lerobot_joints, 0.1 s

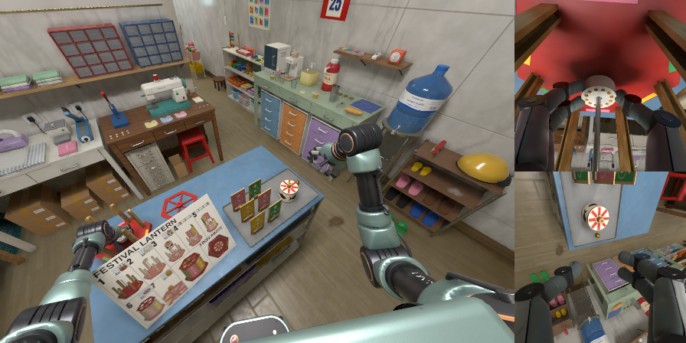R joints 23 20 118 21 -110 -20, 560 -306 392, 50 0 -87, 75 50 43, 45, tips 0 -32 145, 12 30 146, -12 30 146. L joints 21 28 47 19 -48 -71, 559 555 56, 36 24 -90, -57 82 0, 36, tips 0 26 145, 12 -27 146, -12 -27 146. Torso joints 891. Base. Camera 134 -11 853, 68 -10 -73, -15 -99 0
{"right_j1.pos": 23.3, "right_j2.pos": 20.0, "right_j3.pos": 118.0, "right_j4.pos": 21.1, "right_j5.pos": -109.6, "right_j6.pos": -20.1, "right_grip.pos": 36, "right_thumb_x.pos": 0.0, "right_thumb_y.pos": -32.0, "right_thumb_z.pos": 145.2, "right_index_x.pos": 11.5, "right_index_y.pos": 30.3, "right_index_z.pos": 146.2, "right_middle_x.pos": -11.5, "right_middle_y.pos": 30.3, "right_middle_z.pos": 146.2, "left_j1.pos": 21.2, "left_j2.pos": 28.0, "left_j3.pos": 47.2, "left_j4.pos": 19.0, "left_j5.pos": -48.4, "left_j6.pos": -70.8, "left_grip.pos": 29, "left_thumb_x.pos": 0.0, "left_thumb_y.pos": 26.1, "left_thumb_z.pos": 145.3, "left_index_x.pos": 11.5, "left_index_y.pos": -27.1, "left_index_z.pos": 146.3, "left_middle_x.pos": -11.5, "left_middle_y.pos": -26.9, "left_middle_z.pos": 146.4, "t1.pos": 891.0, "forward.pos": 0.0, "left.pos": 0.0, "turn_left.pos": 0.0}

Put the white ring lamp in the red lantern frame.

{"right_j1.pos": 23.3, "right_j2.pos": 20.0, "right_j3.pos": 118.0, "right_j4.pos": 21.1, "right_j5.pos": -109.6, "right_j6.pos": -20.1, "right_grip.pos": 36, "right_thumb_x.pos": 0.0, "right_thumb_y.pos": -32.3, "right_thumb_z.pos": 145.3, "right_index_x.pos": 11.5, "right_index_y.pos": 30.7, "right_index_z.pos": 146.3, "right_middle_x.pos": -11.5, "right_middle_y.pos": 30.7, "right_middle_z.pos": 146.3, "left_j1.pos": 22.6, "left_j2.pos": 27.3, "left_j3.pos": 43.6, "left_j4.pos": 18.6, "left_j5.pos": -46.0, "left_j6.pos": -71.8, "left_grip.pos": 17, "left_thumb_x.pos": 0.0, "left_thumb_y.pos": 21.1, "left_thumb_z.pos": 144.3, "left_index_x.pos": 11.5, "left_index_y.pos": -25.8, "left_index_z.pos": 146.0, "left_middle_x.pos": -11.5, "left_middle_y.pos": -19.9, "left_middle_z.pos": 144.4, "t1.pos": 891.0, "forward.pos": 0.0, "left.pos": 0.1, "turn_left.pos": 0.0}
